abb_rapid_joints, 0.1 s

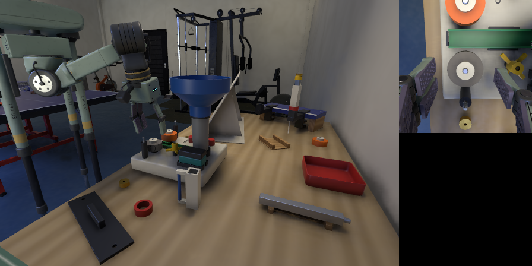R joints -51 113 95 85 75 97 39, 765 127 127, -7 22 -97, 94 33 0, 68. Torso joints 615. Base. Camera 1266 -189 313, -65 68 -34, 72 69 0
MoveAbsJ [-51.4,113.0,95.2,85.2,75.0,97.3,38.8], vmax, fine, tool0;
g_MoveTo 68.3;
Set_torso [614.8];
Set_base [0.0,0.0,0.0];

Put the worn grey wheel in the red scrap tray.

MoveAbsJ [-51.1,112.3,95.9,85.3,75.5,96.7,38.4], vmax, fine, tool0;
